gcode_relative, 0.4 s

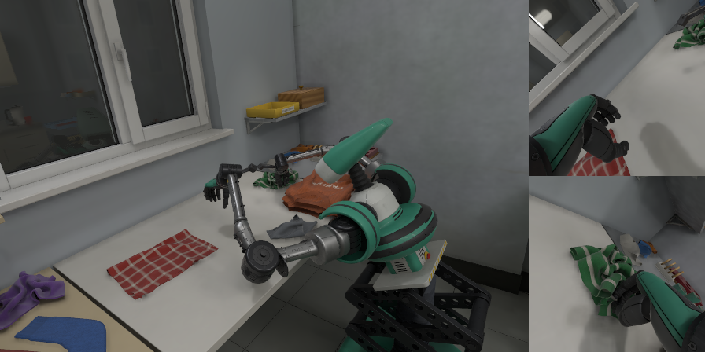R 719 -220 794, 9 -13 -99, 61 -77 16, 0, tips 16 48 120, 21 59 125, 4 52 122, -13 53 121, -28 55 109. L 633 274 929, 23 -7 -97, -92 30 -24, 43, tips 15 -18 124, 21 -76 125, 4 -76 125, -13 -77 121, -28 -79 109. Base. Camera -245 1041 1442, 60 -72 -35, -78 -61 -9

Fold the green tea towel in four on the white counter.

T1 G91 G1 X3.7 Y8.6 Z49.3 A-3.0 B-2.0 C5.2 S0.0
T1 M100 (thumb) 0.3 1.1 0.1
T1 M100 (index) 0.1 -1.3 0.2
T1 M100 (ring) 0.0 -1.5 0.3
T1 M100 (little) -0.1 -1.0 0.0
T2 G91 G1 X0.0 Y0.0 Z0.0 A0.0 B0.0 C0.0 S43.1
